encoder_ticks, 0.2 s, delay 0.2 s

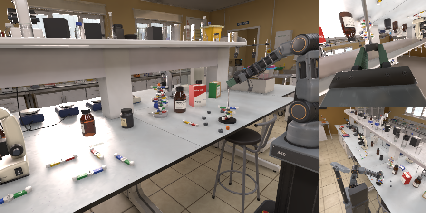R joints 116 4 114 71 56 75, 2 -459 1173, 55 -67 -51, 77 63 0, 28. Torso joints 521. Base. Camera 1146 226 1369, -59 -76 -26, -78 62 -5
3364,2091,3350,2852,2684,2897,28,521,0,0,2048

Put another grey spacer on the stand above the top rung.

3365,2098,3359,2862,2679,2879,0,521,0,0,2048
